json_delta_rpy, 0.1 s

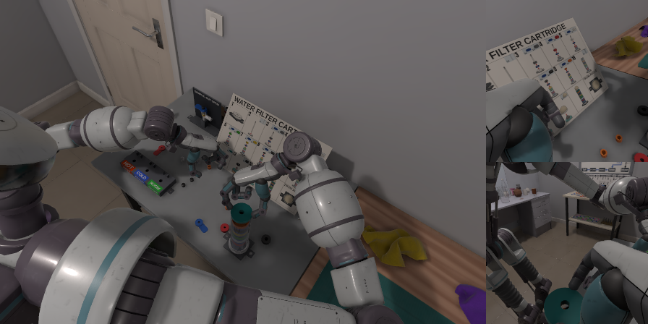R 374 -306 270, -53 0 -85, 0 100 0, 35, tips 25 20 143, 23 96 144, 9 55 79. L 532 -137 173, -24 -23 -94, -71 71 0, 38, tips 23 -18 143, 23 -98 144, 9 -55 93. Base. Camera -24 -402 1063, 57 15 -81, 31 -95 4

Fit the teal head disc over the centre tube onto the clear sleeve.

{"right": {"position": {"x": 1.4, "y": 0.0, "z": 0.7}, "rotation": {"roll": 0.2, "pitch": -0.4, "yaw": 0.0}, "grip": 0.17}}
